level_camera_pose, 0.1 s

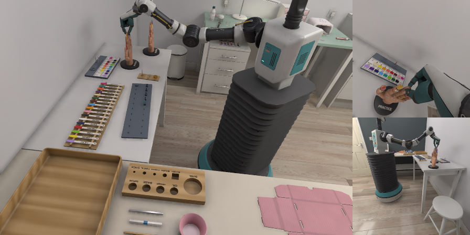R -247 515 1307, -4 100 3, -97 -4 23, 0, tips 16 39 124, 16 58 125, 7 45 63, -10 43 56, -22 42 51. Base. Camera 1516, 6 66 75, 100 -8 0
R438629577496600503403496523000t500500500i500500500m500500500r500500500l500500500 B500500500

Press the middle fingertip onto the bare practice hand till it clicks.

R438630577498600503403498523000t502521491i505477490r500499500l501500500
